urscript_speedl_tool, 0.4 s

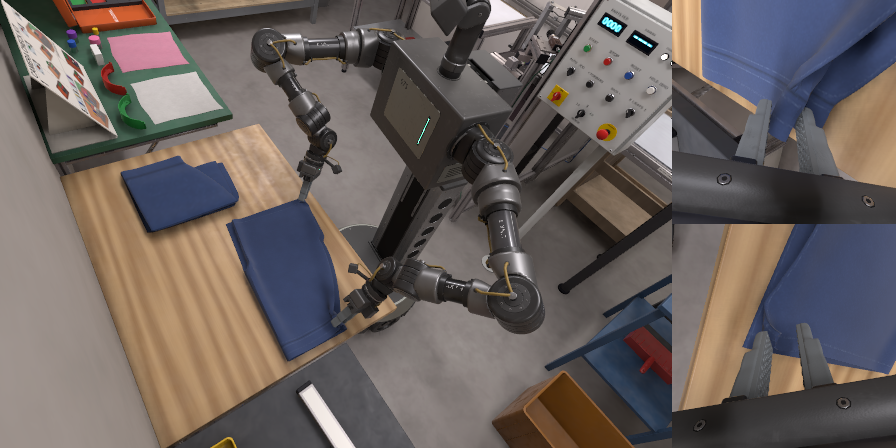R 69 1008 866, -17 86 -49, -29 -52 -81, 24. L 191 1009 429, -55 76 -34, 65 65 40, 24. Base. Camera 1048, 14 79 60, 98 -18 0

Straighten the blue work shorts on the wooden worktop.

speedl(in_tool([0.000, 0.000, -0.034, 0.00, 0.00, 0.01]), a=5) # right
rq_move(184) # right
speedl(in_tool([0.001, -0.004, -0.038, 0.00, 0.00, 0.00]), a=5) # left
rq_move(184) # left
set_base([0.000, 0.000, 0.000])
